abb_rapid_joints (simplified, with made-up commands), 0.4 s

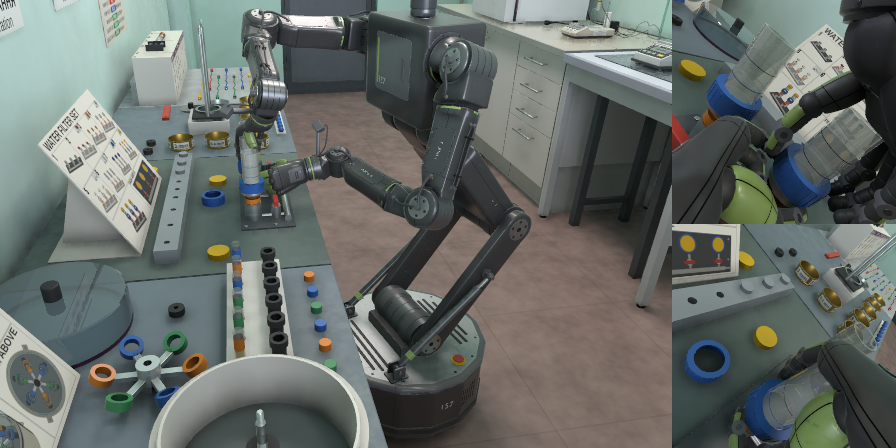R joints 97 9 -111 91 85 -106 162, 457 -83 886, 0 0 -100, 14 -99 0, 68, tips 15 5 124, 21 88 126, 4 88 125, -12 88 122, -27 90 109. L joints 21 15 -71 107 -49 -63 157, 452 -78 859, 61 -76 -22, -78 -63 1, 28, tips 15 -19 124, 15 -79 125, 6 -45 63, -10 -43 56, -22 -42 51. Torso joints 391. Base. Camera 822 1194 1409, -38 -80 -47, -90 43 1
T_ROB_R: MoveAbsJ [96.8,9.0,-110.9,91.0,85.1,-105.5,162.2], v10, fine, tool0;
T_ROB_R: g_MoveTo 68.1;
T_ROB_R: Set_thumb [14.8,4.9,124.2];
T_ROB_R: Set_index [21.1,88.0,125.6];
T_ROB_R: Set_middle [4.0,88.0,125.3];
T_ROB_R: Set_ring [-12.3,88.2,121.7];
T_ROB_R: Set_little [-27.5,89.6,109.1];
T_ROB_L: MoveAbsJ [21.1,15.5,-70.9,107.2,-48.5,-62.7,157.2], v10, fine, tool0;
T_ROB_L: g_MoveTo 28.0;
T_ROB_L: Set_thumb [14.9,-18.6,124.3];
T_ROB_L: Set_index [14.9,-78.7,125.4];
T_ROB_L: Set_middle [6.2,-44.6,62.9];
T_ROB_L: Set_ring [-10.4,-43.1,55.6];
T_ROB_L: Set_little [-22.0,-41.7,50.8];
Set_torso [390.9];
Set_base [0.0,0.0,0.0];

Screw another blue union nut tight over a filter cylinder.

T_ROB_R: MoveAbsJ [103.3,17.9,-117.2,111.5,64.2,-87.9,132.5], v300, fine, tool0;
T_ROB_R: g_MoveTo 67.2;
T_ROB_R: Set_thumb [15.0,5.7,124.1];
T_ROB_R: Set_index [21.2,88.0,125.7];
T_ROB_R: Set_middle [4.1,87.7,125.2];
T_ROB_R: Set_ring [-12.3,88.4,121.7];
T_ROB_R: Set_little [-27.5,90.3,109.2];
T_ROB_L: MoveAbsJ [21.2,15.4,-70.8,107.3,-48.4,-62.9,157.0], v10, fine, tool0;
T_ROB_L: g_MoveTo 12.8;
T_ROB_L: Set_thumb [16.0,-34.5,121.4];
T_ROB_L: Set_index [16.7,-60.5,122.5];
T_ROB_L: Set_ring [-10.7,-43.4,55.4];
T_ROB_L: Set_little [-21.6,-41.7,50.8];
Set_torso [389.7];
